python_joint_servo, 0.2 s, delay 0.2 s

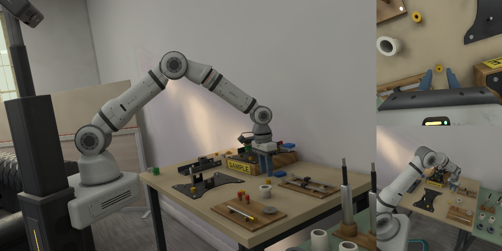R joints 50 51 82 0 47 -15, 469 -480 48, 0 1 -100, 57 82 1, 36. Torso joints 544. Base. Camera -552 -961 417, 77 63 -13, 61 -78 -14
arm.servo_j([0.867, 0.893, 1.428, 0.006, 0.826, -0.261])
arm.gripper.move(0.036)
torso.move(0.544)
base.move(0.000, 0.000, 0.000)

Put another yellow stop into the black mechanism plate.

arm.servo_j([0.867, 0.910, 1.415, 0.005, 0.821, -0.265])
